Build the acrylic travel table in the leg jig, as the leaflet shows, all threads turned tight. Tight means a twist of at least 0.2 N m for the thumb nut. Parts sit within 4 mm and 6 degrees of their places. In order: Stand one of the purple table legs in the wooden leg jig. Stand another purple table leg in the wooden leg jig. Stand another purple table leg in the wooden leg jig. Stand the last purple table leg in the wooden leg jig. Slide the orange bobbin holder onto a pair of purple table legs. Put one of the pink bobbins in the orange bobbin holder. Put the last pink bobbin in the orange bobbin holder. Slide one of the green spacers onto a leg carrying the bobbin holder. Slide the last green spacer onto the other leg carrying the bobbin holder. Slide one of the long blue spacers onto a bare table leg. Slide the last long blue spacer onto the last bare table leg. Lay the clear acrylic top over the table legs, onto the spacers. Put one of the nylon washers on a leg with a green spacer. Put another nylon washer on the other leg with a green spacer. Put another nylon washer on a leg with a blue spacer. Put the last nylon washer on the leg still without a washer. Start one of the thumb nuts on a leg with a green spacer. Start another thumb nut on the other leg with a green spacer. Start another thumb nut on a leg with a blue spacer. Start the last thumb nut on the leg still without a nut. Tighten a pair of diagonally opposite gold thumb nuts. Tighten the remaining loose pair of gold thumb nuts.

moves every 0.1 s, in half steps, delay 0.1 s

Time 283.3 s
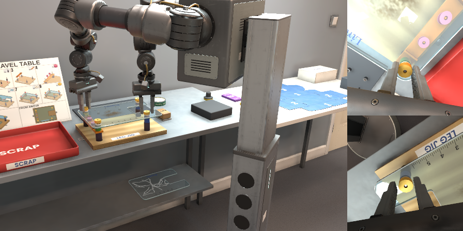C521 R474629583500600500402500478031e477527634 L408629592500600500436500424025e419526541

L499508503500614500500e499504498
R499500503 L499508503500614500500e499504503
L501508502500614500500e499502503
L501506502500612500500e499504498
L501506502500596500500
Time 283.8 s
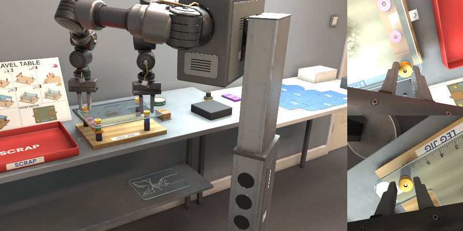C521 R474629583500600500402500478031e477527634 L408629592500600500402500521024e419526541

L501506502500576500500e500502500
L501506502500546500500
hold
hold
hold
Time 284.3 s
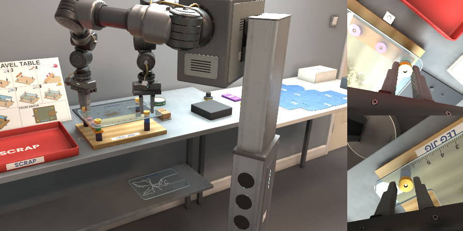C521 R474629583500600500402500478031e477527634 L408629592500600500420500560023e419526541

L501506502500522500500
L501506502500542500500e499504498
L501506502500548500500e497510495
L500506500499538498500
L500504500499524498500
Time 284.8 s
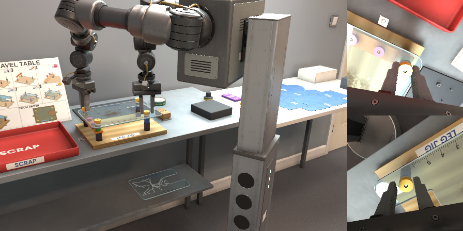C521 R474629583500600500402500478031e477527634 L408629592500600500434500575024e419526541

L500504500500510500504
hold
hold
hold
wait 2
R500500500500500500487 L500504500500502500510
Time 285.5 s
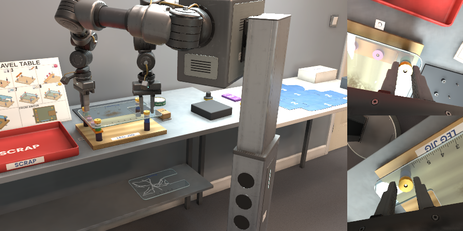C521 R474629583500600500402500478031e477527634 L408629592500600499442500581024e419526541

L500504500500502500507
hold
R500500500
R500500500500508500500
R500504500500548500494 L500496500
